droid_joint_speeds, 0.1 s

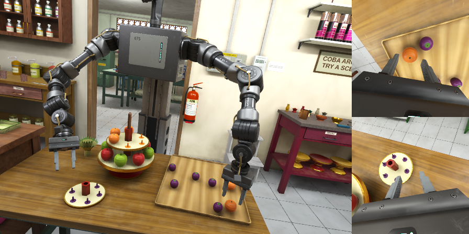R joints 44 29 -75 77 -24 -21 -120, 607 -116 96, 48 46 -74, 69 -72 0, 47. L joints 70 51 -121 62 -42 9 -94, 475 556 69, -1 0 -100, -37 -93 0, 59. Torso joints 878. Base. Camera 1208 440 578, -94 -20 -29, -25 96 13

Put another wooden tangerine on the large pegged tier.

[0.00, -0.01, 0.00, -0.02, 0.00, 0.01, 0.00, 0.58, -0.01, -0.01, 0.00, -0.01, 0.00, 0.01, 0.00, 0.46, 0.000, 0.000, 0.000, 0.00]
